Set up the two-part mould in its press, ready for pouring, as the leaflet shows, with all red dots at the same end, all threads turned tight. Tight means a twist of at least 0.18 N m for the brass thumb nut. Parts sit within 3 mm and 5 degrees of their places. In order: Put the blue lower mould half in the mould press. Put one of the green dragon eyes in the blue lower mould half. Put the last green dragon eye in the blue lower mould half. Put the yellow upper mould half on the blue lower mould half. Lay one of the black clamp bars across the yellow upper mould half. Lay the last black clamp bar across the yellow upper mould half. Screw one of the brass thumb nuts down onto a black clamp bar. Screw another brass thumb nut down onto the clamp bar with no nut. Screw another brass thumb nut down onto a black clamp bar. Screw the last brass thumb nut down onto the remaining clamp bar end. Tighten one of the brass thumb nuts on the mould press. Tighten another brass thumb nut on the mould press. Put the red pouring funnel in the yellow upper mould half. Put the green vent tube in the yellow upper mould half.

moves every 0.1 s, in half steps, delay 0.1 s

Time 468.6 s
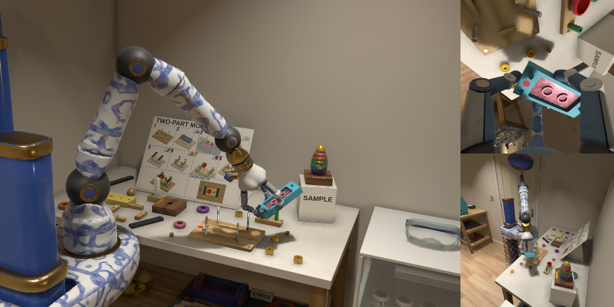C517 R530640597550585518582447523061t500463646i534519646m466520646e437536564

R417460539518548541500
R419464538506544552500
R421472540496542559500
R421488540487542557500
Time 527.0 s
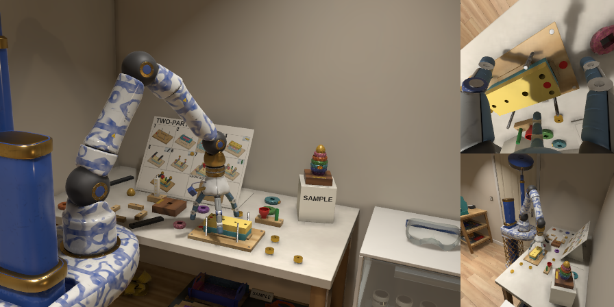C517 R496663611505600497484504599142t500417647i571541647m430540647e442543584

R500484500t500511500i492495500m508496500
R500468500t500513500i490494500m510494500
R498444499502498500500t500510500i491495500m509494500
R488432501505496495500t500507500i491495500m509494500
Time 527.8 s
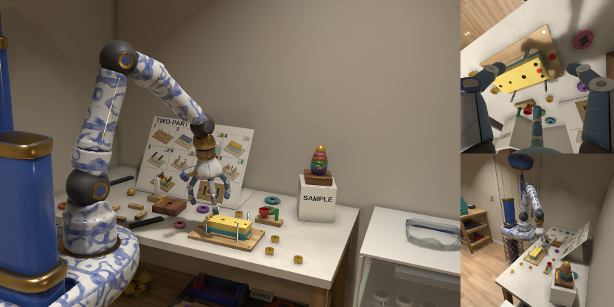C517 R489647612519598511477494597103t500437647i551529647m450529647e425534566

R426512516519480485500t500508500i491494500m510494500
R424520518507480496500t500508499i490494498m510494496
R425526520496478507500t500508499i490494494m510494491
R425526520489478513500t500508500i490494490m510494488
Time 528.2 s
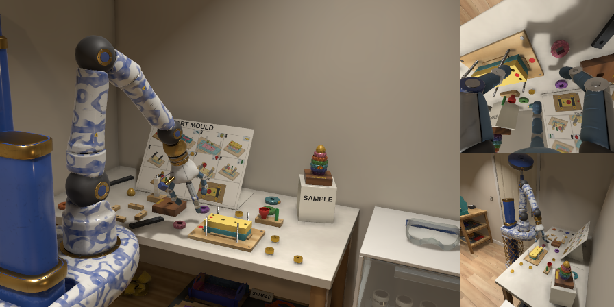C517 R473650616526594525463486592078t500447646i539522646m463521645e419532561

R425526520487478513500t500510498i490494488m506496492
R425526520485478514500t500512493i496498494m504498494
R427528520479480515500t500512490i496498496m503499497
R429528521477480516500t500511490i500500499m500500499
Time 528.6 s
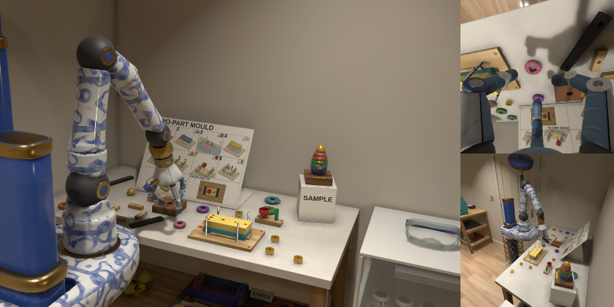C517 R457656620513598517450491586054t500461642i529516635m472516634e420533567

R429532521477482516500t500507499i495497497m504497498
R433534520479484513500t500498501i499500499m501499500
R442534516486488510500t500500498
R455532511491492506500t500501498i498499499m502499499
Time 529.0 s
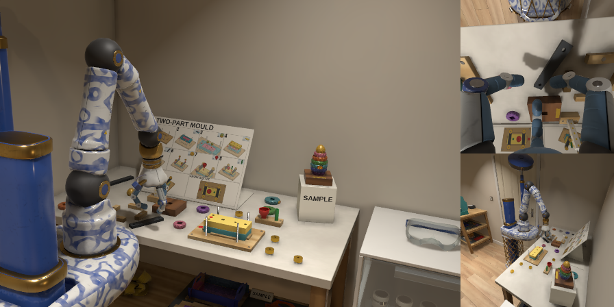C517 R442663624502600502440500580046t500467637i526515633m474515632e422536578

R477526506497496503500t500499499i501500500m499501500
R491518504t500501499
R498510500t500501497
hold
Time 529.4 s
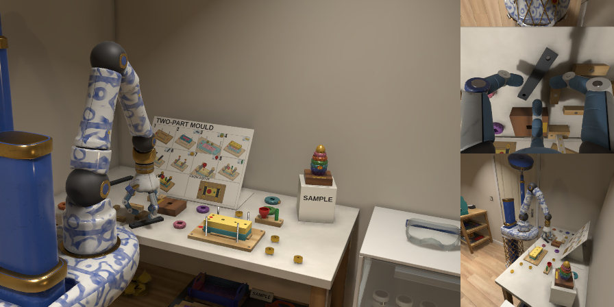C517 R438667625501600499438501579046t500468635i526515632m474515632e423538583

R502500500500498500500
hold
hold
R500510500
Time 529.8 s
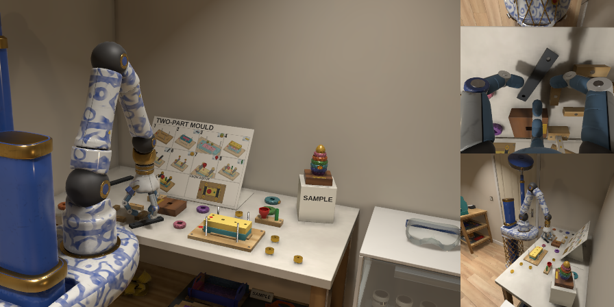C517 R438668625501600499437501578046t500469633i527515632m473516633e423538583

R500520500
R500528500
R500530500
R500524500
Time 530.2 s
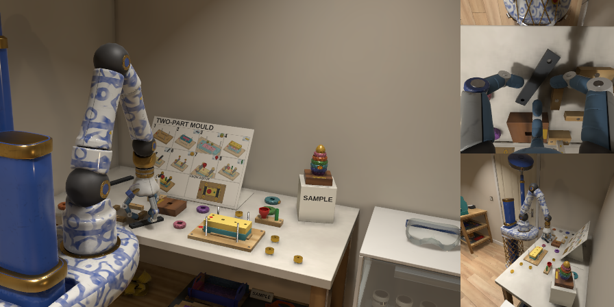C517 R438672625501600499437501578046t500469632i527515632m473516633e424540588

R500514502
R500506500
hold
hold
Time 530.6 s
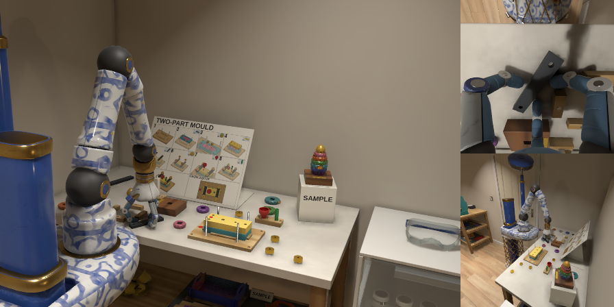C517 R438675625500600499437501578046t500469632i527515632m473516632e425541590

Rt500505500i495498500m505497500
Rt500510500i491495500m509495500
Rt500500499i499499500m501499500
Rt500503499i495497498m505497498
Rt500503498i495497497m505497497
